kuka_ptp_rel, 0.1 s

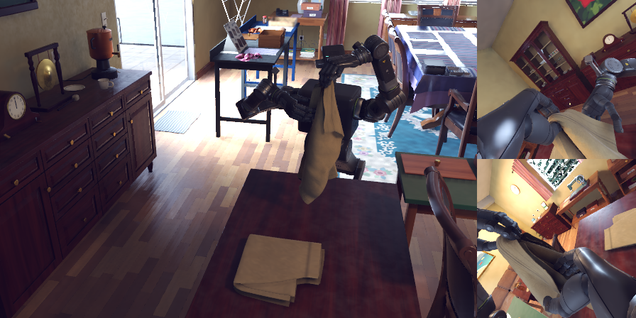R joints 102 15 -53 66 -65 58 -118, 567 101 435, -47 87 -15, 88 44 -20, 54, tips 15 14 124, 21 83 125, 4 83 125, -12 85 121, -28 85 109. L joints 128 24 -51 46 97 -85 -16, 599 151 543, 27 -33 -91, -59 69 -42, 0, tips 16 -46 121, 20 -60 125, 4 -58 124, -13 -54 122, -28 -56 109. Torso joints 186. Base. Camera 2190 648 1026, -79 -43 -44, -48 88 0

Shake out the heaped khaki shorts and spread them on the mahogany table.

R: GRIP(57.9)
